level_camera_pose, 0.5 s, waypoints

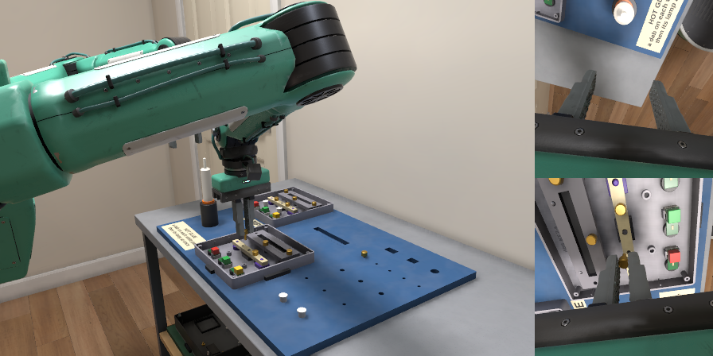R -66 364 869, 1 100 -1, -86 0 -51, 11. L -212 217 1089, 0 100 -1, -78 0 -62, 60. Base. Camera 438, -1 28 96, 100 5 0
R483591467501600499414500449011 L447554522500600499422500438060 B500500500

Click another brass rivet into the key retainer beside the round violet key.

R482593468500600500414500449000
